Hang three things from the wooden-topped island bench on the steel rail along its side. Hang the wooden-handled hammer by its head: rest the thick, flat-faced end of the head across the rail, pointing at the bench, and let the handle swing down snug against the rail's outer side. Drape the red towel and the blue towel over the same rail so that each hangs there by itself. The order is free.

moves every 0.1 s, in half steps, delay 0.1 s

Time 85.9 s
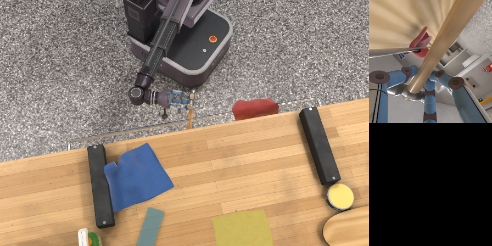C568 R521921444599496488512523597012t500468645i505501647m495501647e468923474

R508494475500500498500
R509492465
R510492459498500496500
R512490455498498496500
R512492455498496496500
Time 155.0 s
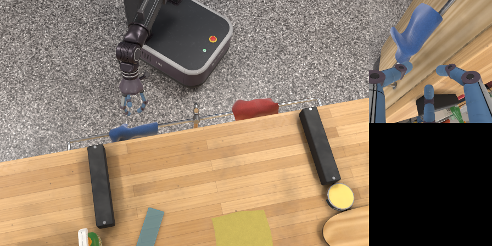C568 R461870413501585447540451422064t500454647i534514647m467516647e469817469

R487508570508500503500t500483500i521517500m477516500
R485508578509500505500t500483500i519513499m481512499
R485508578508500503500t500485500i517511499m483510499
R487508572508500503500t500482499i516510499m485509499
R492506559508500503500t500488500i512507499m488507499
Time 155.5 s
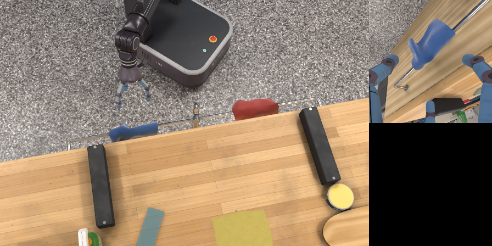C568 R458871429499588452541456420132t500427647i564537647m436537647e468817482

R494506545m493504500
R495504533504500502500t500495500
R496502520t500498500
hold
R500500502
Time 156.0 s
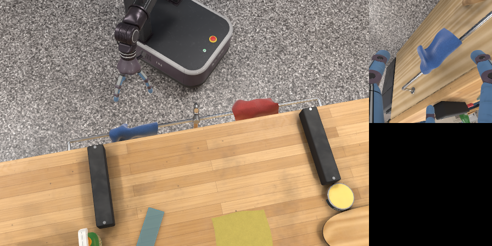C568 R457872436498589454541459419142t500418647i571541646m428541647e468817487

hold
hold
hold
hold
hold
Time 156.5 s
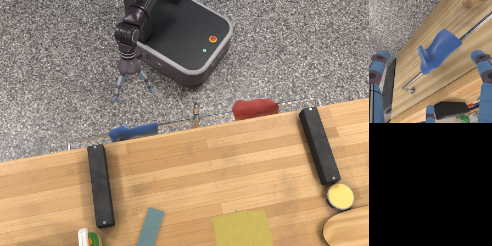C568 R457872436498589455541459419142t500418647i571541646m429541647e468817487

hold
hold
hold
hold
hold
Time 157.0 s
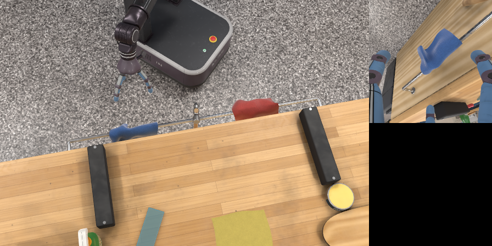C568 R457872436498589455541459419142t500418647i571541646m429541647e468817487

done
